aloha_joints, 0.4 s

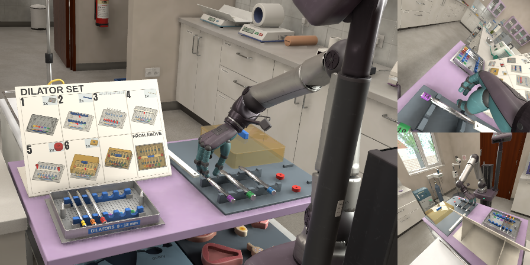R joints 29 17 27 106 38 66 -111, 435 91 83, 0 8 -100, 0 100 8, 16, tips 15 31 125, 23 62 126, 7 62 126, -10 41 66, -22 40 59. Torso joints 610. Base. Camera -605 758 679, 80 -47 -36, -48 -87 8
[0.501, 0.289, 0.468, 1.854, 0.662, 1.156, -1.932, 0.16, 0.015, 0.031, 0.125, 0.023, 0.062, 0.126, 0.007, 0.062, 0.126, -0.010, 0.041, 0.066, -0.022, 0.040, 0.059, 0.610, 0.000, 0.000, 0.000]

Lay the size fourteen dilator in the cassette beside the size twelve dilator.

[0.539, 0.315, 0.441, 1.864, 0.634, 1.166, -1.995, 0.17, 0.015, 0.032, 0.125, 0.023, 0.062, 0.126, 0.007, 0.062, 0.126, -0.010, 0.041, 0.066, -0.021, 0.040, 0.059, 0.610, 0.000, 0.000, 0.000]
